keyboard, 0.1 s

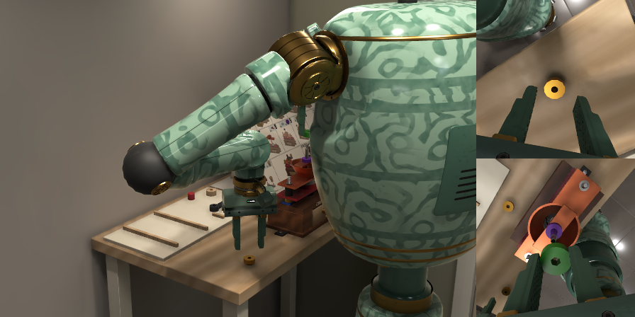R 171 459 1563, -1 100 2, 97 0 24, 29. L 23 645 1329, 0 100 0, -99 0 -16, 40. Base. Camera 697, 0 32 95, 100 0 0

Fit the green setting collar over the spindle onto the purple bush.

R> f3 w2 x29
